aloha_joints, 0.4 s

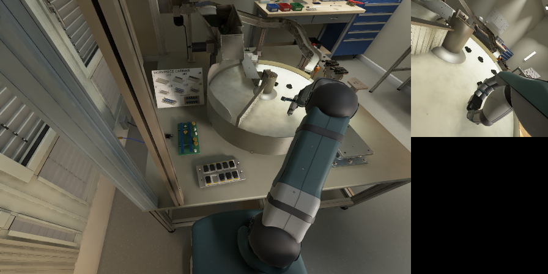R joints 33 47 80 12 3, 665 -370 278, 8 -2 -100, 82 -57 8, 34, tips 16 23 125, 24 72 125, 6 72 125. Torso joints 723. Base. Camera 15 166 919, 62 -5 -79, -8 -100 0
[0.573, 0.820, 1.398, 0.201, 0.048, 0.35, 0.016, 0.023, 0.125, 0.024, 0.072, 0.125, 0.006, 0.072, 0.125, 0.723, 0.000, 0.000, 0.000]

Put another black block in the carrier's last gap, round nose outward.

[0.516, 0.646, 1.696, 0.088, 0.050, 0.20, 0.016, 0.032, 0.123, 0.023, 0.067, 0.124, 0.006, 0.067, 0.124, 0.724, 0.000, 0.000, 0.001]
